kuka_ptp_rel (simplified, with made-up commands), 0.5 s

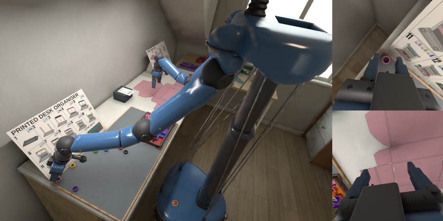R joints 16 23 86 0 -110 -16, 551 -352 139, 0 0 -100, 0 -100 0, 94. L joints 33 36 48 1 -61 -3, 624 566 68, 35 20 -92, 50 -86 0, 42. Torso joints 745. Base. Camera 51 830 869, 24 -75 -61, -91 -39 12

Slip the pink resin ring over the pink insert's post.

L: PTP_REL {A1 0.13, A2 0.69, A3 -5.38, A4 0.21, A5 4.91, A6 -0.57}
